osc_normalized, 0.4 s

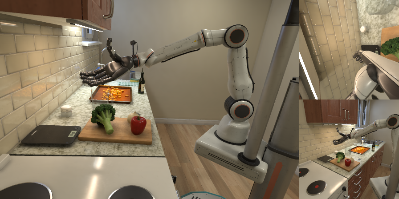R 598 515 389, 6 95 31, 61 21 -76, 136, tips 21 -47 154, 30 178 154, 5 178 156, -18 179 151, -41 171 127. Camera -99 975 483, 58 -75 -32, -77 -63 9

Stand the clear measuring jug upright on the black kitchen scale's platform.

[0.127, -0.213, -0.146, -0.308, -0.047, -0.088, -1.00, 0.000, 0.069, 0.046, -0.001, -0.087, 0.072, 0.000, -0.067, 0.059, 0.000, -0.070, 0.059, 0.006, -0.066, 0.057]
